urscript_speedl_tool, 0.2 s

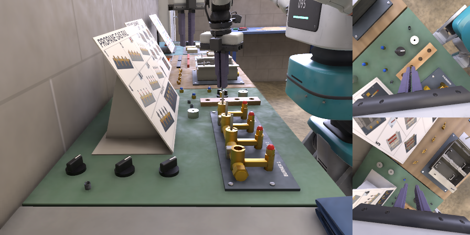R 37 129 1087, 0 100 0, 88 0 47, 25. L 147 244 896, 7 99 10, 80 0 -60, 5. Base. Camera 316, -1 37 93, 100 3 0

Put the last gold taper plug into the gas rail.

speedl(in_tool([0.000, 0.000, 0.000, 0.00, 0.00, 0.00]), a=5) # right
rq_move(206) # right
speedl(in_tool([-0.007, 0.024, -0.216, -0.14, 0.00, 1.25]), a=5) # left
rq_move(255) # left
set_base([0.000, 0.000, 0.00])
